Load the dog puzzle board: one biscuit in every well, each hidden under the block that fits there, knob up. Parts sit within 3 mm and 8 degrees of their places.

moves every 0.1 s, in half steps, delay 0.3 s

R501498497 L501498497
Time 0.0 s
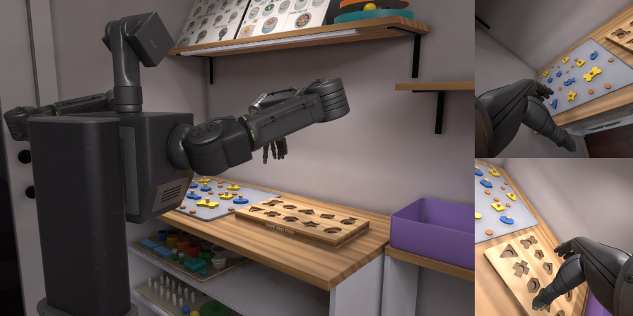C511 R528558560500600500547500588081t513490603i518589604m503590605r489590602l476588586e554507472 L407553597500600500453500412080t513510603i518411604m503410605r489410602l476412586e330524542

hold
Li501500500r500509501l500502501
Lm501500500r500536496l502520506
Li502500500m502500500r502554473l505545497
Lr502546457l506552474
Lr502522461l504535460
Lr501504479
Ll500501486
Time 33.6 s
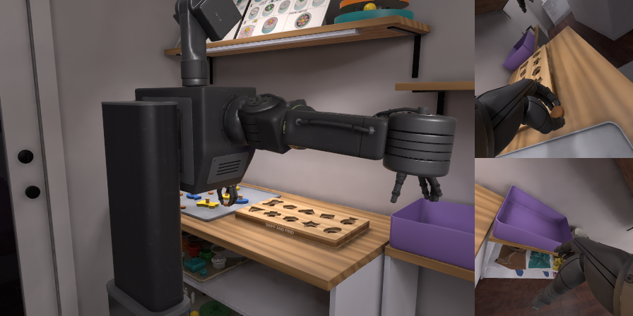C511 R607567469500600500597500524081t513490603i518589604m503590605r489590602l476588586e569521388 L492604583499600501413499549019t512477604i520445605m505444605r492465547l482465543e407525585

L670498408t500492498m500504498e680510509
L672498409t501492498e681512492
L665498411498502499500e675520474
L657500417e663520461
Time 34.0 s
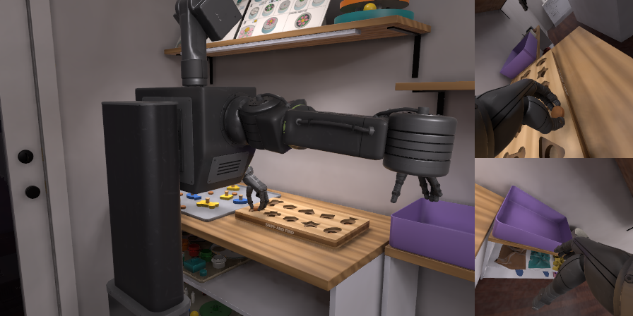C511 R607567469500600500597500524081t513490603i518589604m503590605r489590602l476588586e569521387 L520604568499600500413499550019t512477604i520446605m505444605r492464547l482465543e432527592

L639500426t501490498
L618502437t501490497
L586508452t501488497i499506498m500506498
L550522471t501489497
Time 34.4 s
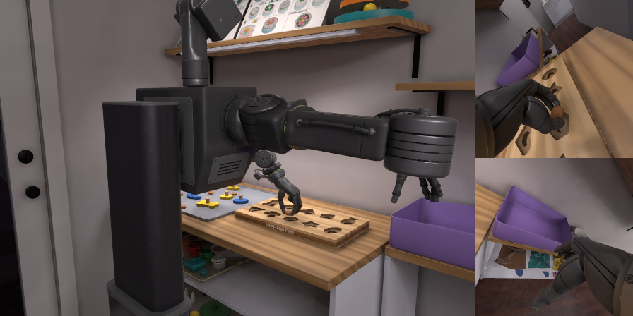C511 R608567468500600500597500524081t513490603i518589604m503590605r489590602l476588586e569522387 L547604555499600500414499550020t512477604i520445605m505444605r492464547l482465543e461529590

L523528488
L507528498
L500520500501500498500
L500514500
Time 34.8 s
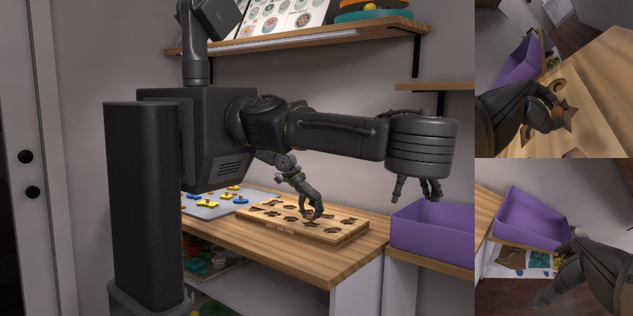C511 R608567468500600500597500524081t513490603i518589604m503590605r489590602l476588586e569522387 L561606547499600500414499551019t512477604i519446605m505444605r492464547l482465543e476532583

hold
L497504500
hold
hold
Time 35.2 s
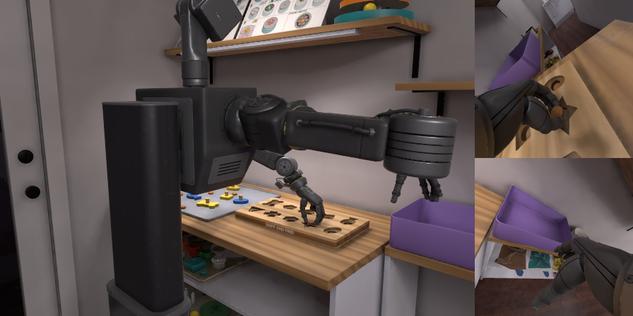C511 R607567468500600500597500524081t513490603i518589604m503590605r489590602l476588586e569522387 L562610547500600500414500551019t512477604i519446605m505445605r492464547l482465543e478535581

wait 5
L494498501
hold
hold
hold
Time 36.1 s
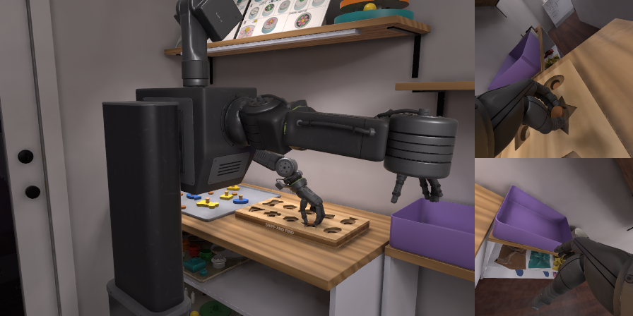C511 R607567468500600500597500524081t513490603i518589604m503590605r489590602l476588586e569522387 L562610547500600500414500551019t512477604i519446605m505445605r492464547l482465543e478536581

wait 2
L497498497t501491498i500504499m500504499
Lt500497500i500502500m500501500
Lt500501500i500499500m500499500
L496498499t500501500i500499500m500499500
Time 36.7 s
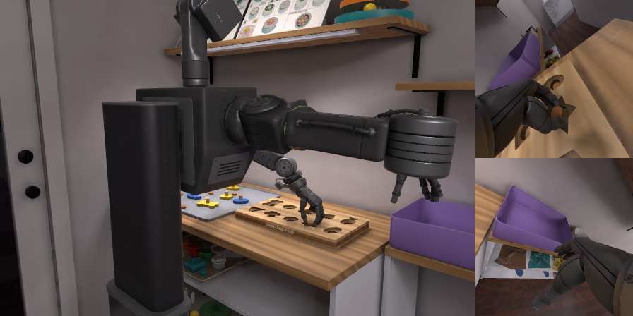C511 R607567468500600500597500524081t513490603i518589604m503590605r489590602l476588586e569522387 L561610547500600500414500551019t512477604i519446605m505445605r492464547l482465543e478535581

Lt500502500i500498500m500498500
Lt500502500i500498500m500498500
hold
Li500498500r500500501l500500501
